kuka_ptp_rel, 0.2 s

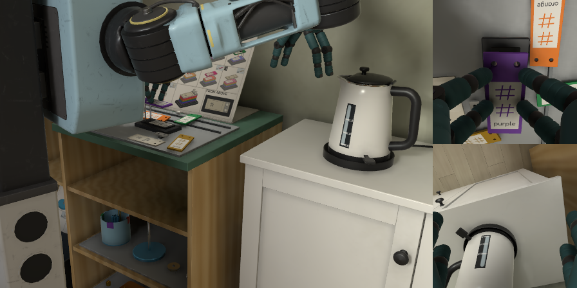R joints 111 36 -95 86 -74 98 141, 507 -160 261, 0 0 -100, 0 100 0, 112, tips 19 -66 131, 19 66 131, -19 66 131, -19 -66 131. L joints 106 75 -113 118 -90 82 55, 410 312 102, 0 0 -100, 98 21 0, 23, tips 19 20 130, 19 -19 130, -19 -19 131, -19 20 131. Torso joints 662. Base. Camera -339 -850 463, 62 71 -35, 76 -65 2

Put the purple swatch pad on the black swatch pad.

L: PTP_REL {A1 -0.37, A2 -1.18, A3 0.13, A4 -0.09, A5 0.05, A6 -0.37, A7 1.05}
L: GRIP(8.3)
